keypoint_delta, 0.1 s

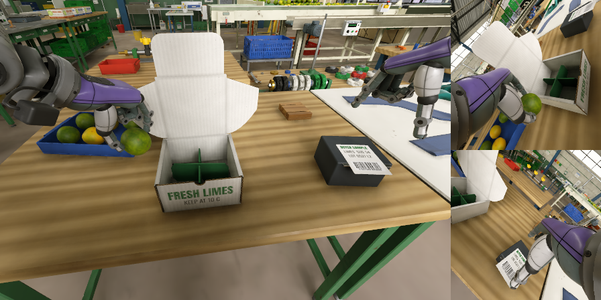R 287 170 320, 0 100 0, -39 0 92, 72, tips 15 -12 123, 15 106 124, 6 43 75, -10 41 66. L -176 213 317, -6 97 23, -58 15 -80, 30, tips 15 -15 124, 15 -77 125, 6 -45 64, -10 -42 56. Base. Head -8 38. Camera 364, 0 62 79, 100 0 0

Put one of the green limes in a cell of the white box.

R500500500499501504502501496t500501500i500500500m500499501r500500500 L561501517509497512491501488t500488498i501512498m500500500r500500501 B500500500 E499500
